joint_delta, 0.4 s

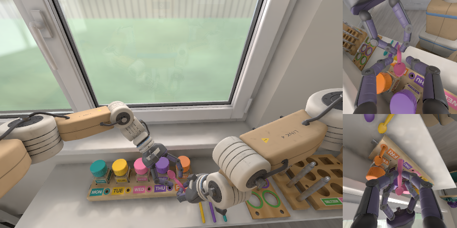R joints 93 8 -109 124 -62 -36 59, 334 -29 150, 37 33 -87, -76 65 -8, 6, tips 0 -11 146, 0 11 146. L joints 77 15 -90 69 -62 34 89, 357 4 162, -39 -64 -66, -60 72 -35, 28, tips 0 22 146, 0 -23 146. Torso joints 530. Base. Camera 107 4 652, 79 4 -61, 5 -100 0

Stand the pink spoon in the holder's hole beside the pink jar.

R500500500500500500500494t500505498i500491497 L490498506512506484509487t500492500i500506500
